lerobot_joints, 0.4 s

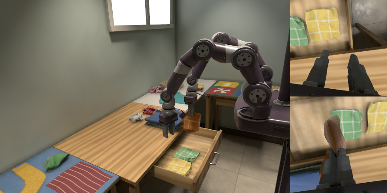R joints -23 32 22 99 13 25 10, 417 -13 957, 0 10 -99, -2 99 11, 3. L joints 12 22 42 86 1 30 -32, 440 270 952, 1 0 -100, 33 94 0, 36. Torso joints 784. Base. Camera 29 1100 1485, 52 -79 -32, -85 -53 -7
{"right_j1.pos": -23.0, "right_j2.pos": 32.0, "right_j3.pos": 22.1, "right_j4.pos": 99.1, "right_j5.pos": 13.3, "right_j6.pos": 25.0, "right_j7.pos": 10.0, "right_grip.pos": 4, "left_j1.pos": 12.2, "left_j2.pos": 22.2, "left_j3.pos": 41.6, "left_j4.pos": 85.7, "left_j5.pos": 0.7, "left_j6.pos": 29.9, "left_j7.pos": -32.1, "left_grip.pos": 38, "t1.pos": 783.5, "forward.pos": 0.0, "left.pos": 0.0, "turn_left.pos": 0.0}

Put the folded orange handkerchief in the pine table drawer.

{"right_j1.pos": -23.1, "right_j2.pos": 31.4, "right_j3.pos": 22.2, "right_j4.pos": 99.1, "right_j5.pos": 13.1, "right_j6.pos": 25.5, "right_j7.pos": 10.3, "right_grip.pos": 5, "left_j1.pos": 12.2, "left_j2.pos": 21.8, "left_j3.pos": 41.3, "left_j4.pos": 86.0, "left_j5.pos": 0.6, "left_j6.pos": 30.3, "left_j7.pos": -32.1, "left_grip.pos": 38, "t1.pos": 757.5, "forward.pos": 0.0, "left.pos": 0.0, "turn_left.pos": 0.0}
